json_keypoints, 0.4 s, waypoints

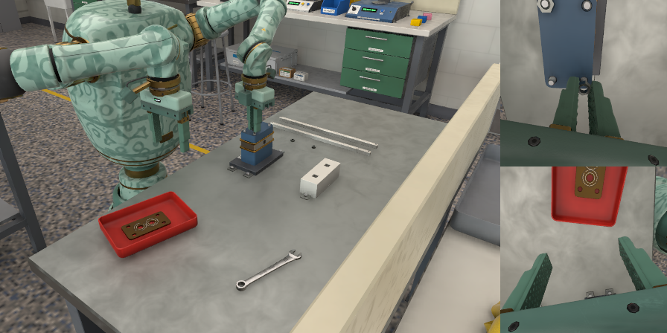R 450 -244 211, 0 0 -100, -100 -4 0, 74. L 467 58 138, 0 1 -100, 98 -20 0, 12. Base. Camera 1073 -790 629, -51 69 -51, 81 59 0
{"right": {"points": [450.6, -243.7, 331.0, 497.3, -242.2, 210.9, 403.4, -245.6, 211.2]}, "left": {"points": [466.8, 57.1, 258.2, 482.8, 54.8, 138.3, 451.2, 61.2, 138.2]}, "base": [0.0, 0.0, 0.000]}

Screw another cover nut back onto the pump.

{"right": {"points": [450.5, -243.2, 331.4, 497.1, -241.7, 211.3, 403.3, -245.1, 211.5]}, "left": {"points": [467.0, 57.6, 254.1, 477.2, 56.1, 134.1, 457.3, 60.1, 134.1]}, "base": [-0.1, 0.0, 0.000]}
